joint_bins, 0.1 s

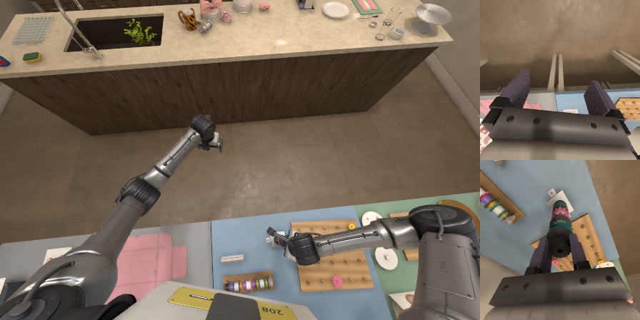R joints 58 43 -133 131 24 -67 -148, 176 -202 240, 0 0 -100, 99 -17 0, 33. L joints 32 21 -38 79 34 -94 30, 543 202 273, 0 0 -100, 0 -100 0, 94. Torso joints 678. Base. Camera 215 8 1001, 36 5 -93, 15 -99 0

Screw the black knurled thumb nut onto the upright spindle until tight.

128 128 128 127 128 128 128 80 128 128 128 128 128 128 128 255 128 128 128 128
